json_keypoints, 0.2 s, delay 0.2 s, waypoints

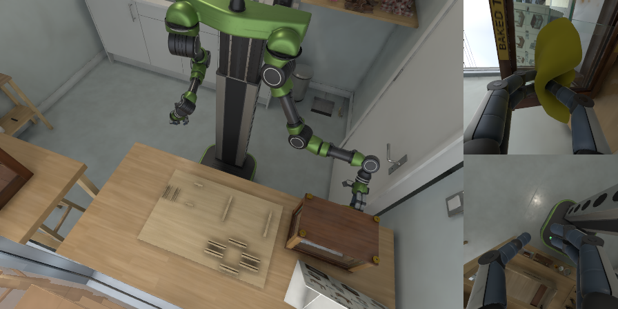R 111 -295 836, -33 -13 -93, -56 83 9, 31, tips 0 -25 145, 12 24 146, -12 24 147. L 387 763 991, 97 2 -26, -26 0 -97, 6, tips 0 11 144, 12 -12 146, -12 -10 145. Base. Camera 979 303 2038, -53 -14 -83, -35 94 6
{"right": {"points": [150.7, -279.3, 948.1, 125.1, -315.7, 833.8, 96.6, -273.4, 838.1], "thumb": [0.0, -24.7, 145.1], "index": [11.5, 23.6, 146.3], "middle": [-11.5, 23.6, 146.5]}, "left": {"points": [270.6, 761.5, 1022.3, 383.3, 763.5, 979.1, 389.8, 763.5, 1003.8], "thumb": [0.0, 11.4, 144.1], "index": [11.5, -12.3, 145.8], "middle": [-11.5, -10.3, 145.3]}, "base": [0.0, 0.0, 0.000]}

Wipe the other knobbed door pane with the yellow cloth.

{"right": {"points": [150.1, -280.1, 948.1, 124.5, -316.0, 833.7, 95.9, -273.7, 838.2], "thumb": [0.0, -24.9, 145.2], "index": [11.5, 23.3, 146.3], "middle": [-11.5, 22.4, 146.4]}, "left": {"points": [254.0, 692.5, 1022.2, 367.5, 693.3, 981.8, 372.6, 693.2, 1001.1], "thumb": [0.0, -14.7, 129.3], "index": [11.5, 8.3, 136.1], "middle": [-11.5, 9.5, 135.8]}, "base": [-0.3, -0.2, 0.000]}
